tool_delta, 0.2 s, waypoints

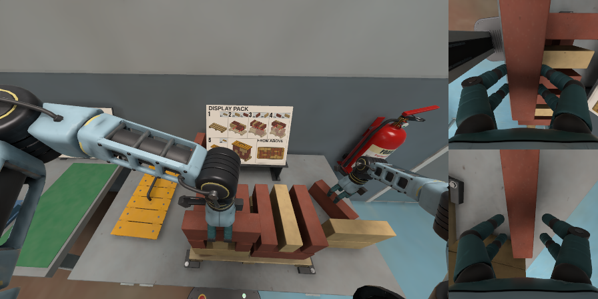R 541 656 346, -1 100 0, 93 1 36, 58, tips 18 -37 131, 19 37 131, -19 37 131, -19 -37 131. L -9 426 147, 0 100 0, 4 0 100, 43, tips 19 30 130, 19 -29 131, -19 -29 131, -19 30 131. Base. Camera 779, 0 71 70, 100 0 0

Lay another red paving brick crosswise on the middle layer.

R499499521499501499490t500505500i500495500m500495500r500505500 L499499502500500500484t500501500i500501500m500501500r500501500 B500500500
